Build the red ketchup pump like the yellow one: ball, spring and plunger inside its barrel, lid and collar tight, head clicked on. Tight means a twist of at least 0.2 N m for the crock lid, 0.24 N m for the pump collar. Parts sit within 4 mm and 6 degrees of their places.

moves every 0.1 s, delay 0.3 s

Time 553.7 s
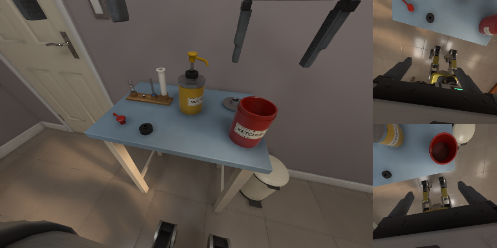C544 R540521312500600500598500479110e594499276 L468504299500600500598500479110e409473266

hold
R500497500 L500497500
R500490500e500491500 L500490500e500491500
R500482500e500482500 L500482500e500482500
R500476500e500477500 L500476500e501477500
R500475500e499477500 L500475500e502477500
R500477500e499478500 L500477500e501478500
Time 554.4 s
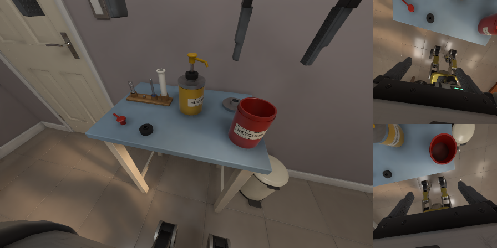C544 R540520312500600500598500479110e593500276 L468504299500600500598500479110e409474266

R500481500e501480500 L500481500e499480500
R500487500e502483500 L500487500e497482501
hold
hold
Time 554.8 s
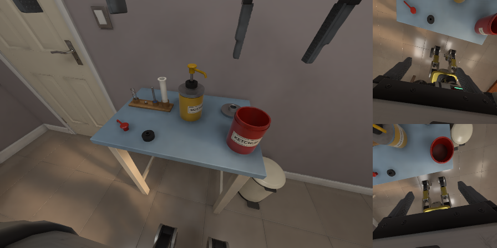C544 R540520312500600500598500479110e593499276 L468503299500600500598500479110e409473266

L500500500
hold
hold
B501500498
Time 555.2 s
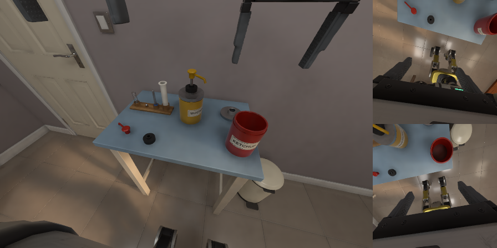C544 R540522312500600500598500479110e594499276 L468505299500600500598500479110e408473266

B503500487
B507500470
B511500454
R502500500 L502500501 B514499443
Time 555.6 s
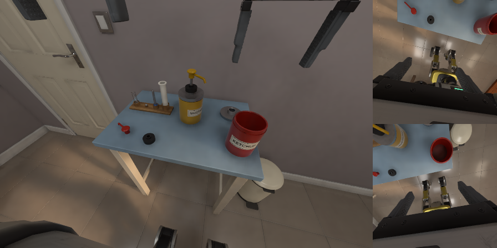C544 R540521312500600500598500479110e594499276 L468504299500600500598500479110e408473266

B515499437
B515499438
B513499446
B510500460
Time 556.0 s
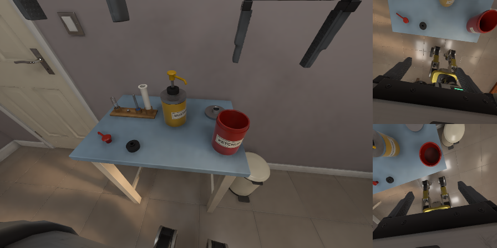C544 R541521311500600500598500479110e592499277 L469504299500600500598500479110e407473263

B505500478
hold
R498499500 L498500499
hold
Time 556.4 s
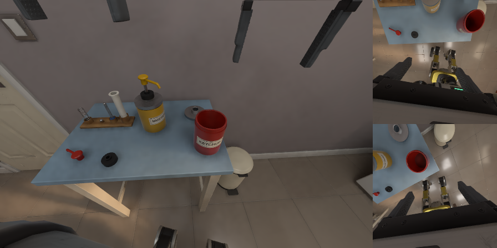C544 R541521311500600500598500479110e593499276 L469504299500600500598500479110e408472265

hold
hold
hold
hold
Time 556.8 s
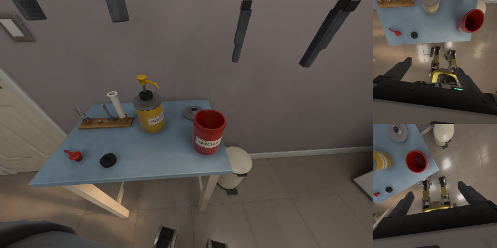C544 R540521312500600500598500479110e594499276 L468504299500600500598500479110e409473266

hold
L499499501500498500500
L496498502500496499500
L493496503501493498500
L489495505501490497500
L486493506501487495500e490504491
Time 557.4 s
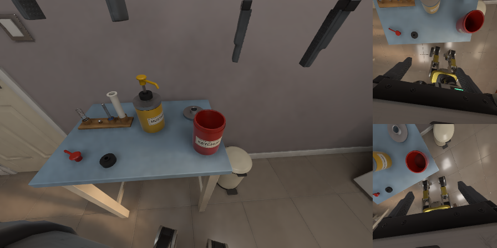C544 R540521312500600500598500479110e593499276 L468504299500600500598500481110e408473266

L483492507501485494500e489504488
L480491508501482494500e487506488
L477491509501479493500e486508488
L473491509501477491500e484510486
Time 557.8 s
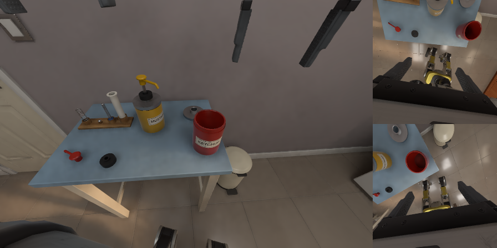C544 R540521312500600500598500479110e593499276 L463502301506600502600494497110e405474264

L470491509500476490500e482512485
L466492509498474489500e482514486
L463493508497472487500e481517486
L461495508496470486500e480520486
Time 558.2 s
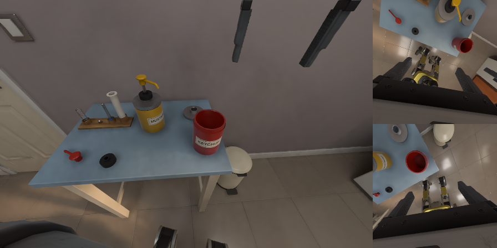C544 R540521312500600500598500479110e593499276 L452498305517598507594482528110e399477258

L459499508495470485500e480522487
L458503508493470483500e480525488
L457506507491470482500e481528490
L458510508488470481500e483528493
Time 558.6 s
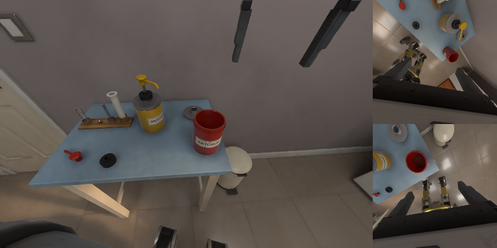C544 R540521312500600500598500479110e594499276 L436495309533594512568468565110e390485252

L460516509486471480500e484531496
L463521510484472480500
L466525512481473480500
L472528514479475480500e489534508
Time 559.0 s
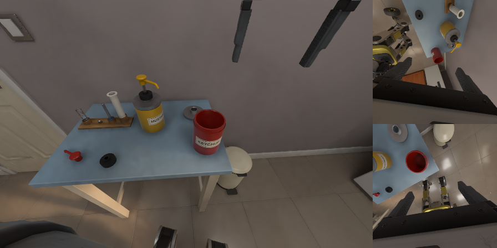C544 R540521312500600500598500479110e594499276 L418499312552584518522467592110e382497248

L478531516477477480500e491535512
L485534519475480481500e494533517
L492535521473482482500e497530520
L499535523472484484500e499528522
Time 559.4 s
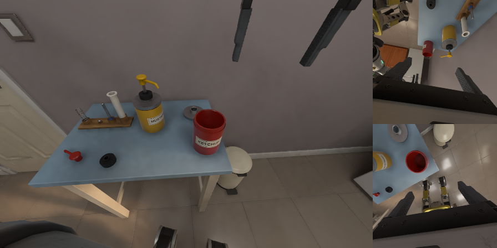C544 R540521312500600500598500479110e593499276 L404510318569570519478495597110e376511249

L506533525471486487500e503525527
L513531527470489489500e506521531
Re500500500 L519529527469490492500e509516533
L524525527469491495500e510511533
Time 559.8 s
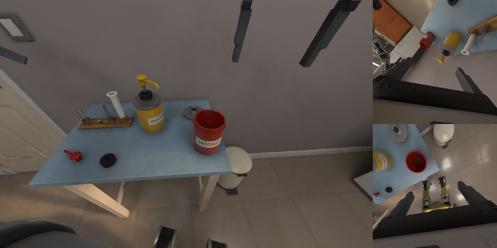C544 R540521312500600500598500479110e594499276 L402524327581557513459541581110e375525257

Re500501500 L528519527469492499500e514505535
Re500501500 L530517526470492502500e516499534
Re500501500 L529511524472492506500e517494532
L528508521473491509500e519490530
